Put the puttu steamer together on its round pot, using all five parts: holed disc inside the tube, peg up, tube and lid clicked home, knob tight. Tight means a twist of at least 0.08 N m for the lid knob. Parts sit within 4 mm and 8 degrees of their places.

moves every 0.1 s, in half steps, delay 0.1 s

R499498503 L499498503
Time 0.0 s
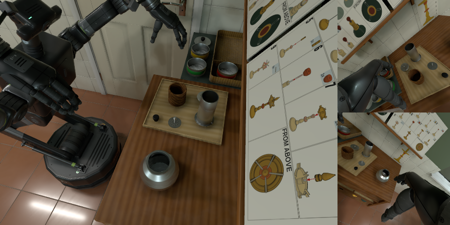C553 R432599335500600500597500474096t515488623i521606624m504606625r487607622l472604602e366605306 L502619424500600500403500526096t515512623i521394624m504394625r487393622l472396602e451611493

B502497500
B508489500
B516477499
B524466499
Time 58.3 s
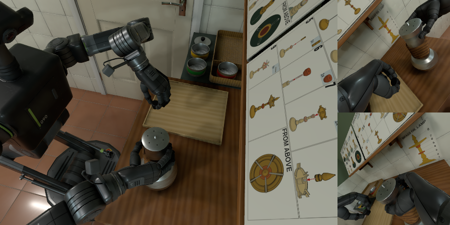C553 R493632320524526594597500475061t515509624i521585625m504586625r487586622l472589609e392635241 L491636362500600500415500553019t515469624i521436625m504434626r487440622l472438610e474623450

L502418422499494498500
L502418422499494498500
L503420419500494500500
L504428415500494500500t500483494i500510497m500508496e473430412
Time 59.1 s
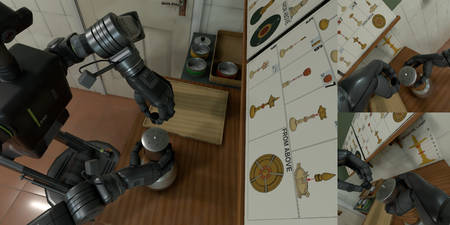C553 R493632320524526594597500475061t515510624i521585625m504586625r487586622l472589609e392635241 L493611326500600501411500546018t515469624i522436625m504435625r487440622l472438610e467597409

L503508458497496499500
L501504485
L499500498t501486496i499507498m501508497
hold
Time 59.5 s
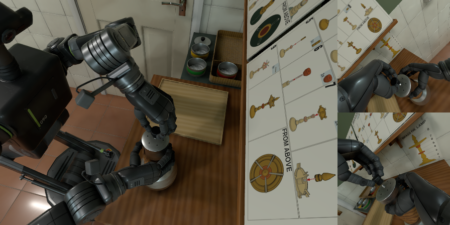C553 R493632320524526594597500475061t515509624i521585625m504586625r487586622l472589609e392634241 L493612320500600500410500544018t515468624i522436625m503434625r487440622l472438610e465597403

hold
L495502504499500496500
L493506505500500494500
L495510504
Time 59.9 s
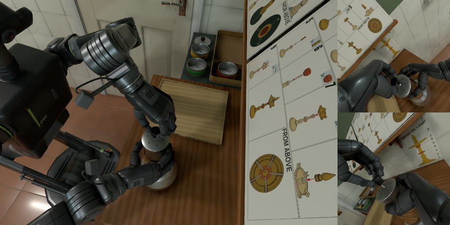C553 R493632320524526594597500475061t515509624i521585625m504586625r487586622l472589609e392634241 L493613320502600500410502544019t514469624i522436625m504435625r487440622l472438610e466598404

L497512503
L499512503
L499510503
L499506503
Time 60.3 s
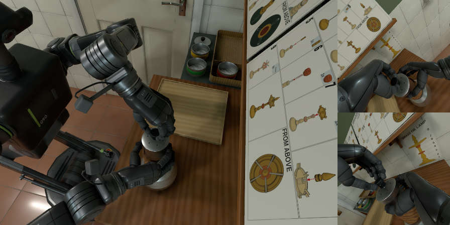C553 R493632320524526594597500475061t515510624i521585625m504586625r487586622l472589609e392635241 L493616320503600500410503544019t514470624i522437625m504435625r487440622l472438610e467599405

hold
Lt502482495i499508498m501508497
Lt502480493i499509497m501509496
Lt502477492i499510497m500510496
L499500503500522500500m500510496
Rt502527496i499485499 L497500503502558499500
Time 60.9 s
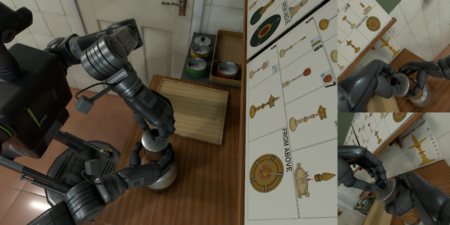C553 R493632320524526594597500475061t515510624i521585625m504586625r487586622l472589609e392635241 L493616320503600500410503544018t514469624i522437625m504435625r487440622l472438610e467599405

L498500505503592501500
L498500505503612501500
L500500504502606499500t501489496i499505498m501505498e516536507
L500500504502588499500t499500500i500501500m500500501
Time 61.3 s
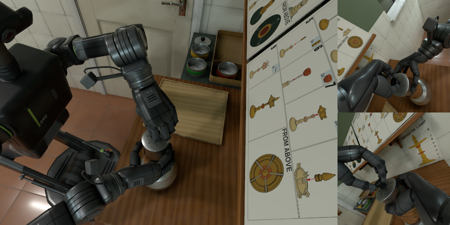C553 R493632320524526594597500475061t515510624i521585625m504586625r487586622l472589609e392634241 L493616321503600500459501591018t515469624i521437625m503435625r487440622l472438610e471607410

L497500503500558500500t500501500i500499500m500499500r500499500l500499500
L497500503500528500500t499501500i500498500m500498500r500498500l500498500
Lt500501500i500497500m500497500r500497500l500497500
Lt500502500i500497500m500497500r500496500l500496500
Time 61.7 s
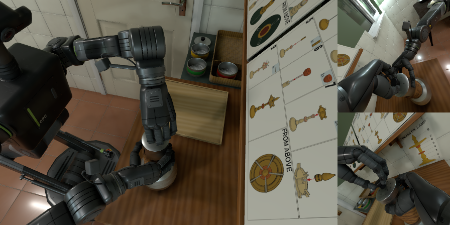C553 R493632320524526594597500475061t515510624i521585625m504586625r487586622l472589609e392634241 L492616321503600500484500599023t515472624i521435625m503433625r487438622l472436610e472609408

Lt500505500i500495501m500496500r500491500l500491500
Lt500506500r500491500l500492500
Lt500504500
Lt500501500
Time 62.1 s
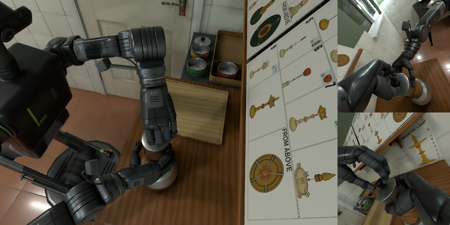C553 R493632320524526594597500475061t515509624i521585625m504586625r487586622l472589609e392634241 L493616321503600500484500599032t515477624i521430626m503429625r487430622l472428610e472609408

L498496505i500499500
hold
hold
Lm501500500
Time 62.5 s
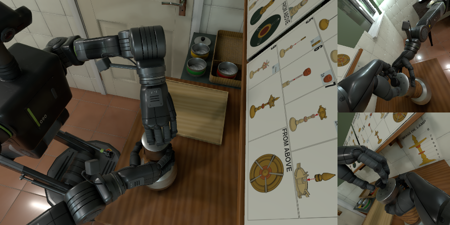C553 R493632320524526594597500475061t515509624i521585625m504586625r487586622l472589609e392634241 L493616321503600500484500599033t515478624i521429626m504429625r487428622l472427610e472609408

hold
L501498504t500499500r500501500
L517498504
L529500508
L522500519500498500500
L504498526500496500500
